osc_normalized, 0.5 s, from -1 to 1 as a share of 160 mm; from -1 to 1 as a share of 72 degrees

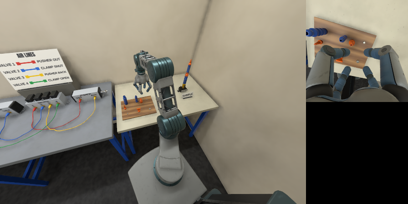R 619 -136 172, 0 -1 -100, -69 -72 0, 57, tips 0 -38 157, 38 0 157, 0 38 157, -38 0 157. Base. Camera 8 123 742, 58 -34 -74, -50 -86 0

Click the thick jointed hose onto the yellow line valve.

[0.302, 0.681, -0.021, 0.001, 0.002, 0.278, 0.29, 0.000, 0.000, 0.000, 0.000, 0.000, 0.000, 0.000, 0.000, 0.000, 0.000, 0.000, 0.000, 0.000, 0.000, 0.000]
